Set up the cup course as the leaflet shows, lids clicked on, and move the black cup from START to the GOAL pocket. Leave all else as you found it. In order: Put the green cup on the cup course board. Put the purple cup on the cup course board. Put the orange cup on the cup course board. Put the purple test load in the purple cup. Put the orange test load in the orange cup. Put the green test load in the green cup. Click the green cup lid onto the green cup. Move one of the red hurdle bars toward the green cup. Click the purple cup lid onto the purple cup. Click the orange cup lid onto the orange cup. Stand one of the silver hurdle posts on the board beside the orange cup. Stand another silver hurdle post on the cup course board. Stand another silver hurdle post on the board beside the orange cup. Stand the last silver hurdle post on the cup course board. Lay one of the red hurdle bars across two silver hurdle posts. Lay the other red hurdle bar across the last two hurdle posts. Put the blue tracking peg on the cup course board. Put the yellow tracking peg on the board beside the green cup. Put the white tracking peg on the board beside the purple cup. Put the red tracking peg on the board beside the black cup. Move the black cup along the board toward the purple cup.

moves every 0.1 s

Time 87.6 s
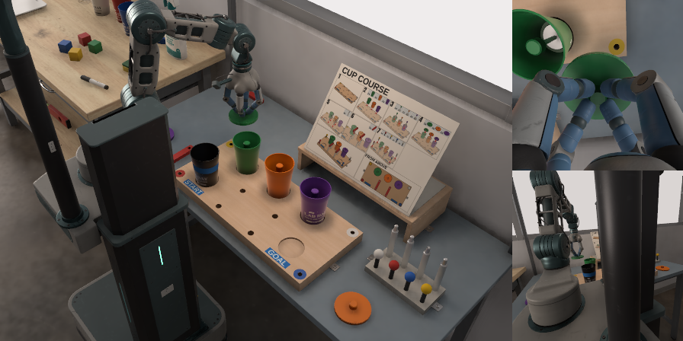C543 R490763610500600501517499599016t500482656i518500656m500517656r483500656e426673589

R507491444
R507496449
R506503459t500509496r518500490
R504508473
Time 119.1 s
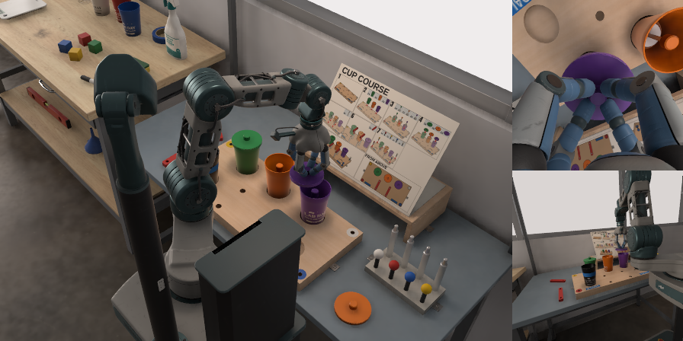C543 R538758534500600500554500584016t500482657i518500657m500518656r483500657e475675504

B492500502
hold
hold
R504506499 B500500500
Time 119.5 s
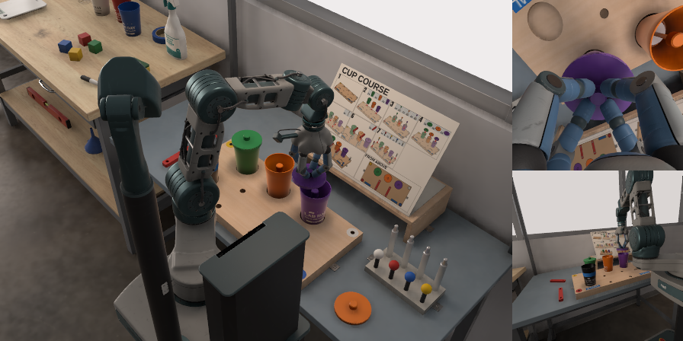C543 R539758533500600500554500584016t500482657i518500657m500518656r483500657e476675503

R508511499
R510513500
R508512500
R507510499500501500500
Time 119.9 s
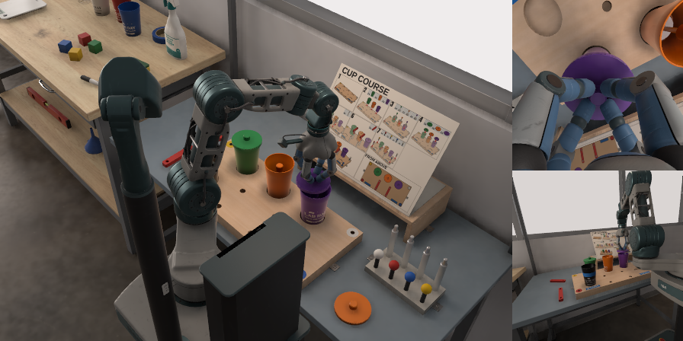C543 R542763533500600500554500584016t500482657i518500657m500518656r483500657e480676504

R506508499
R504505500
hold
hold
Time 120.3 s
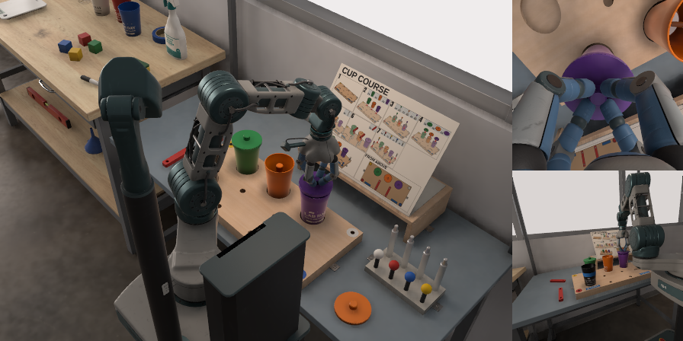C543 R544766533500600500555500584016t500482657i518500657m500518656r483500657e482676505

hold
Ri485499492r515499492
R500502500
R500504500
R500506500
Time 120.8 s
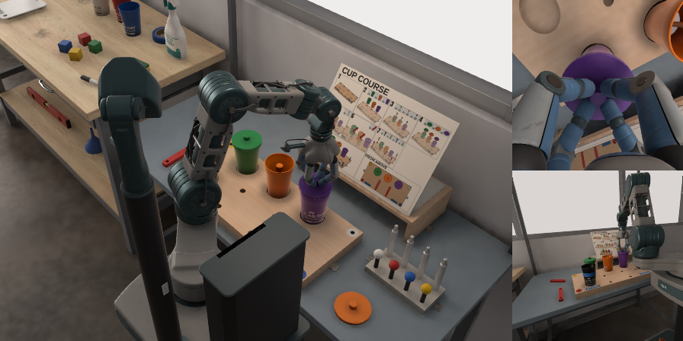C543 R544767533500600500555500584016t500482657i518500657m500518656r483500657e482676505

R500506500
R500505500
R500505500
R499506499
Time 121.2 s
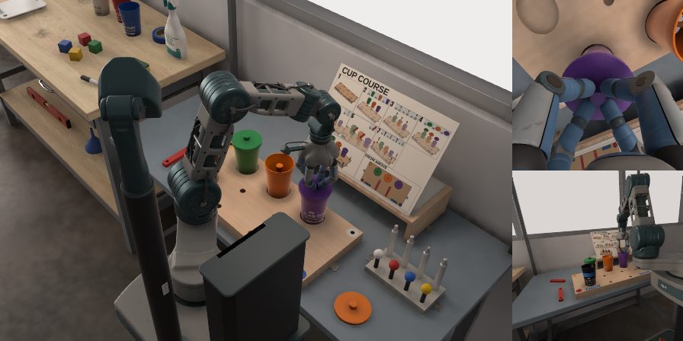C543 R544769533500600500555500584016t500482657i518500657m500518656r483500657e483677505

R499506499
R500506500
R500508500t500510496i483499491m500487494r517499491
R499508500t500511495i481499490m500485493r519499490
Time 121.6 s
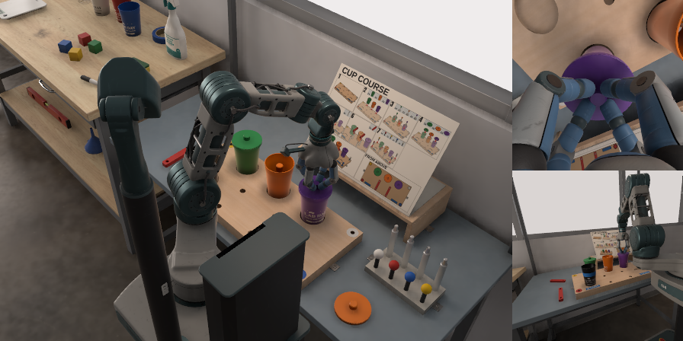C543 R544770533501600500555500584016t500483657i518500656m500518656r483500656e483677505

Ri479499489m500483492r520499489
R499507500t500512494i479499488m500483491r520499488
Ri480499489r520499489
Ri480499489r520499489
R499506500
R499502500
R499500500t500508497i486499494m500489495r513499494
R499500500t500502499i497500499m500497499r503500499
Rt500499500i501500500m500501500r499500500
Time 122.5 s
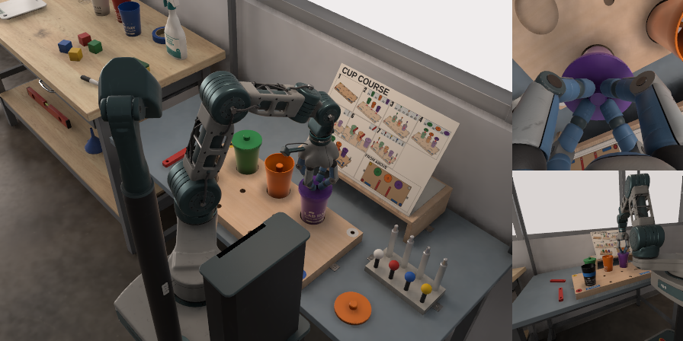C543 R544770533500600500555500584017t500482657i518500657m500518657r482500657e483677505

R500500500t500497500i503500500m500503500r497500500
Rt500493500i506500500m500506500r494500500
Rt500492500i508500500m500508500r492500500
Ri506500500m500506500
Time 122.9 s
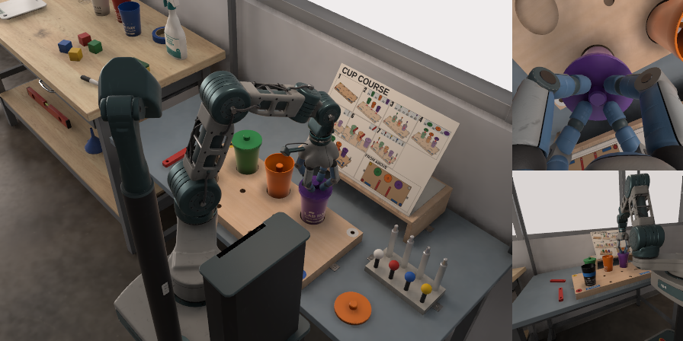C543 R544770533500600500555500584031t500474657i525500657m500525657r476500657e483677505

hold
hold
hold
R500489499t500498501i503500501m500503501r498500501
R500478498
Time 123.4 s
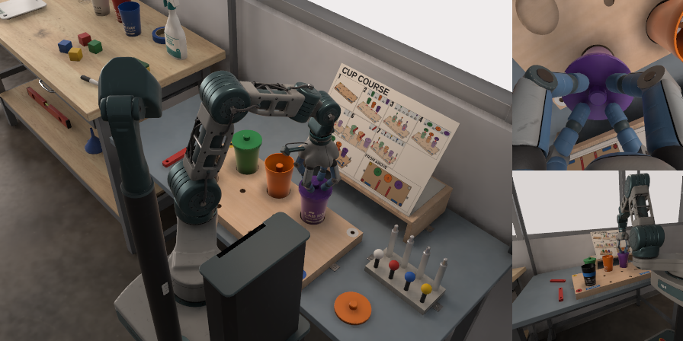C543 R544768533500600500555500584036t500472657i527500657m500527657r473500657e483677505

R502474492t500498500i502500500r498500500
R505479485i501500500
R509490472
R512502460
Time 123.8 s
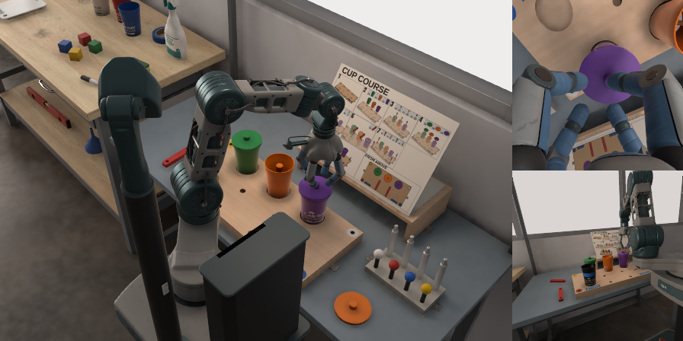C543 R546760526500600500555500584040t500471657i529500657m500529658r471500657e481675502

R513514454
R514522453
R514526453
R514527453
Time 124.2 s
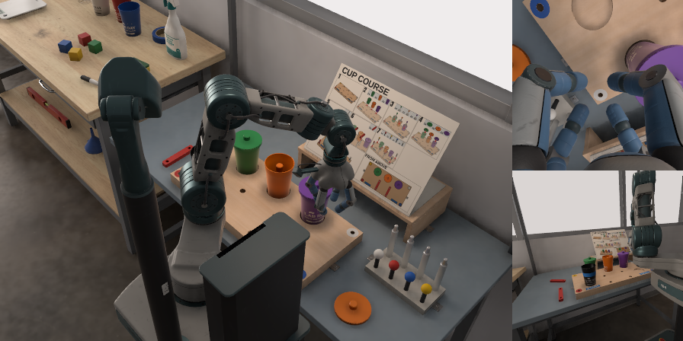C543 R552768506500600500555500584040t500470657i529500657m500529658r471500657e486675498

R513527453
R513527453
R513527453
R514527453
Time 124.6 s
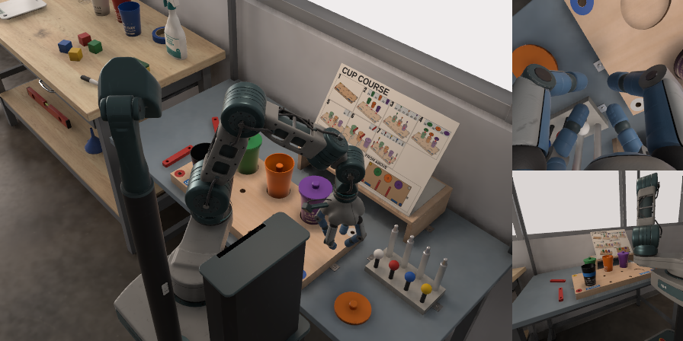C543 R557780486500600500555500584040t500470657i529500657m500529658r471500657e496677492

R514527453
R514527453
R513527454
R512525457
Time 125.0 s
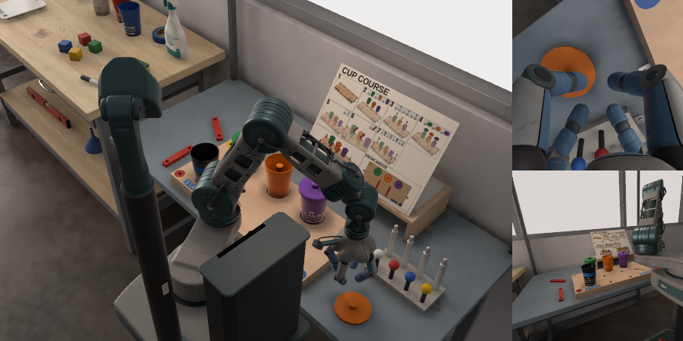C543 R563792466499600500555500584040t500470657i529500657m500529658r471500657e509681483

R510519466
R507513477
R503507489
hold
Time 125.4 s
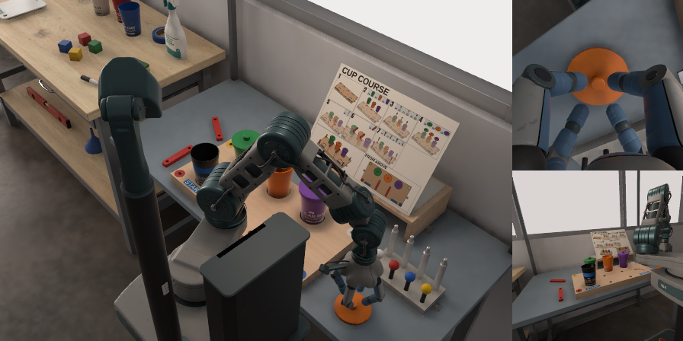C543 R566798455500600500555500584040t500470657i529500657m500529658r471500657e516684477

hold
hold
hold
R501507501t500501500i497500499m500497499r502500500
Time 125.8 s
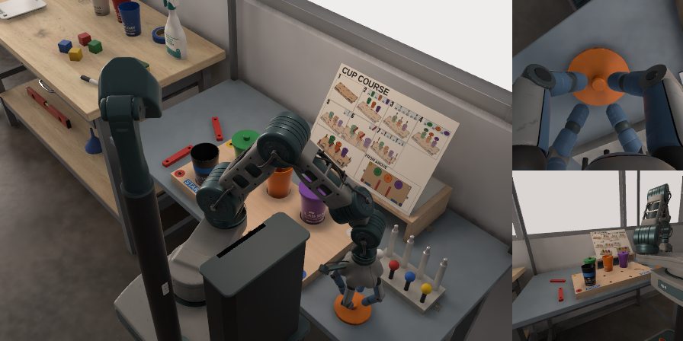C543 R566798455500600500555500584040t500470657i529500657m500529658r471500657e516684477

R501514501t500505498i491500497m500490497r509500497
R501517501t500501500i497500499m500496499r503500499
R500515501t500505498i492500497m500491497r508500497
R499513500t500508502i494500502m500494502r506500502
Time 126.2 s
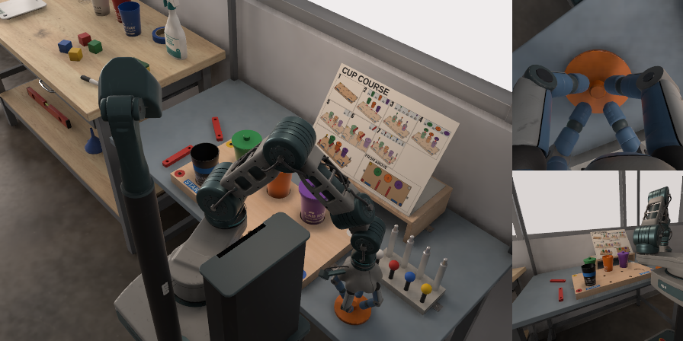C543 R566804456500600500555500584031t500473656i524500656m500523656r476500656e520687476

R499510500t500509501i492500502m500493502r508500502
R500505500t500508501i498500502m500499502r503500502
Rt500503500i501500500r499500500
Rt500505497i492500495m500492495r507500495
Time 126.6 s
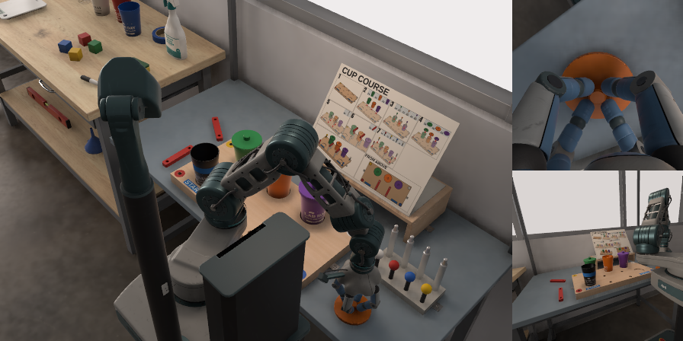C543 R566807456500600500555500584019t500481658i520500657m500519658r480500657e521688475

Rt500509494i484500491m500483491r515500491
Rt500512493i480500489m500479488r520500489
R500494500
R500483500
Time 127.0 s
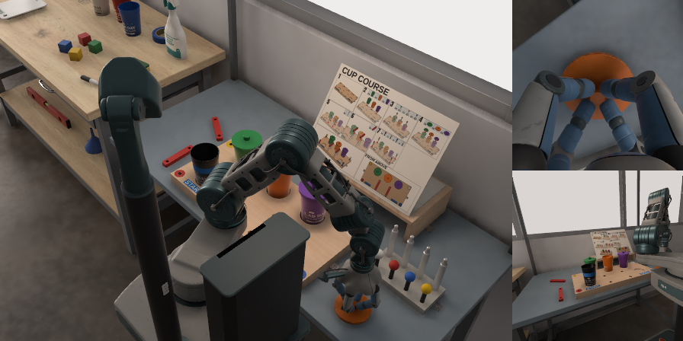C543 R566805456500600500555500584016t500482656i517500656m500517656r482500656e520688475

R498469504
R496457509
R492451516
R489452523
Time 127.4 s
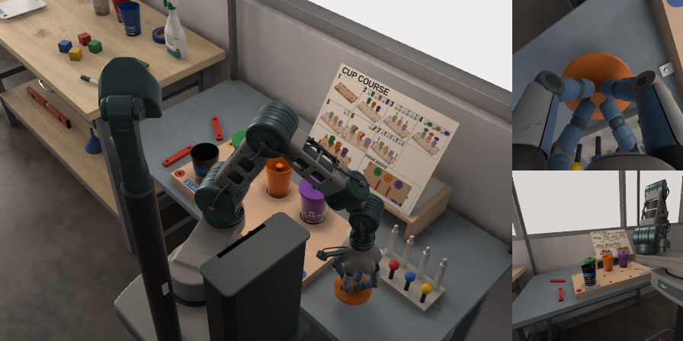C543 R564787461501600499555500584016t500482656i517500656m500517656r482500656e510681481

R485457531
R483463537
R481469542
R479473545
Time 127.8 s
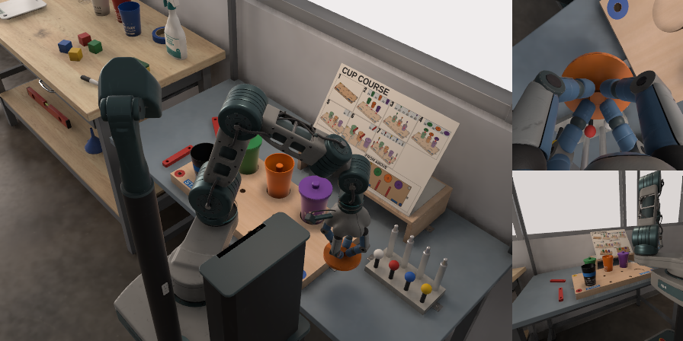C543 R556772477501600499555500584016t500482656i517500656m500517656r482500656e494675489

R478477547
R478480547
R478483548
R477485549
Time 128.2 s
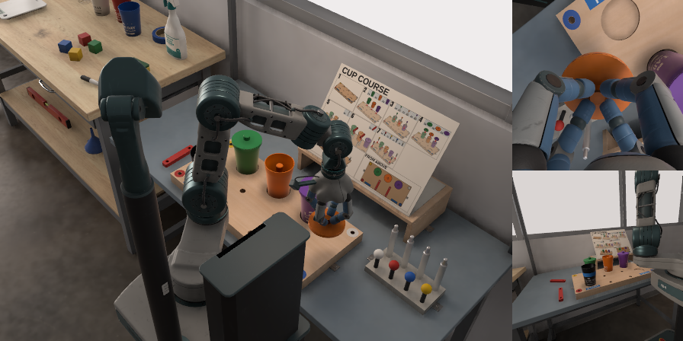C543 R547764497500600499555501584016t500482656i517500656m500517656r482500656e481673495

R477487550
R477487549
R477488549i482501490m500480489r518501491
R477488549
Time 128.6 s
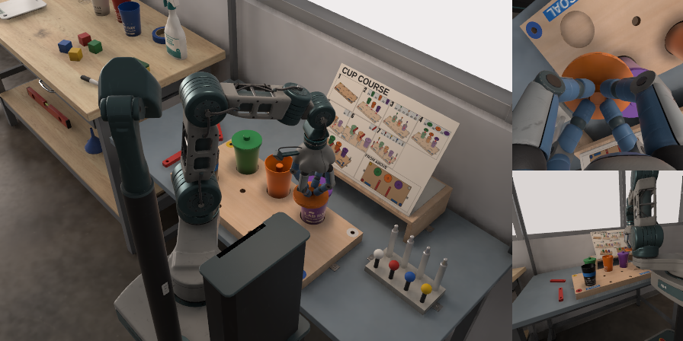C543 R537758518500600499555501584016t500482656i517500656m500517656r482500656e472673498

R477489550i482501490r518501491
R478490550i482501490r518501490
R477493550i482501490r518501490
R477496550i482501490r518501490
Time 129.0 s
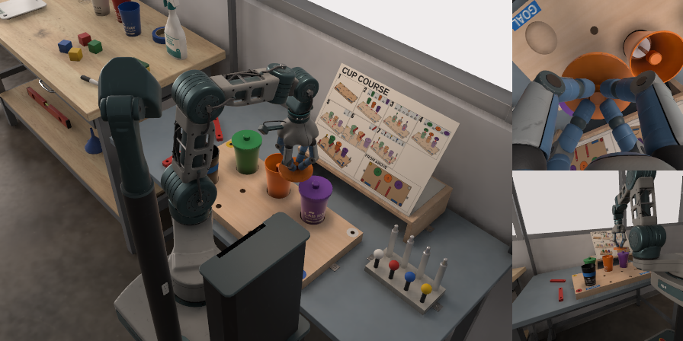C543 R528755540500600499555501584016t500482656i517500656m500517656r483500656e469673501

R477502548i482501490r518501490
R479509546i482501490r518501490
R483515538i482502490r518502490
R488520526i482502490r518502490
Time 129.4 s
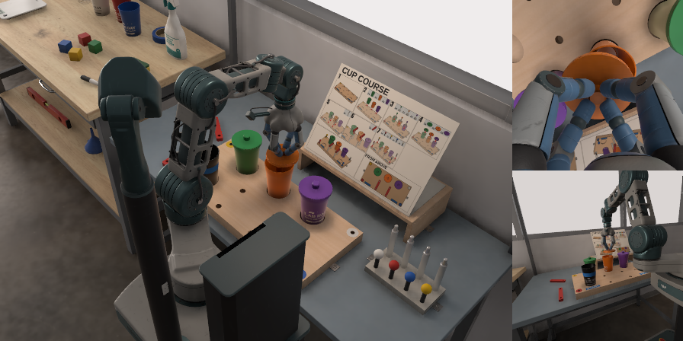C543 R520759558500600499555501584016t500482656i517500656m500517656r483500656e470676508

R494520514i482502490r518502490
R497517506i482502490r518502490
R499511502i482502490r518502490
R500505500i482502490r518502490
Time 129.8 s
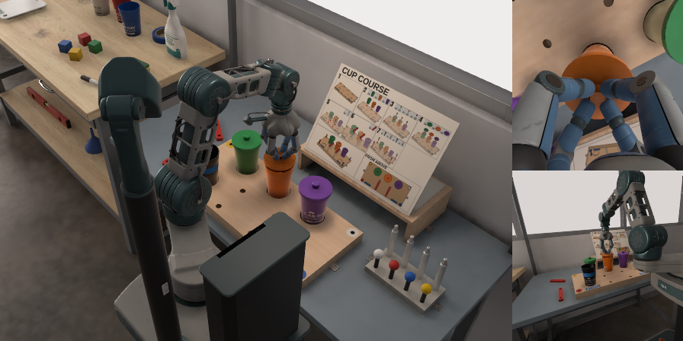C543 R519765560500600499555501584016t500482656i517500656m500517656r483500656e471677511

Ri482502490r518502490
R500500499i482502490r518502490
Ri482502490r518502490
Ri482502490r518502490
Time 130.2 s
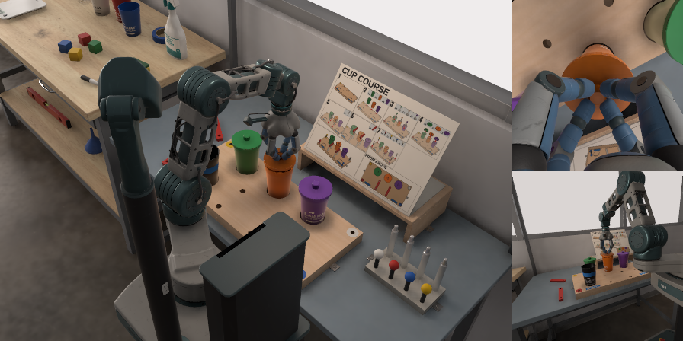C543 R519765560500600500555500584016t500482656i517500656m500517656r483500656e471677511

R500502500i482502490r518502490
R500503500i482502490r518502490
R500505500i482502490r518502490
R500505500i482502490r518502490
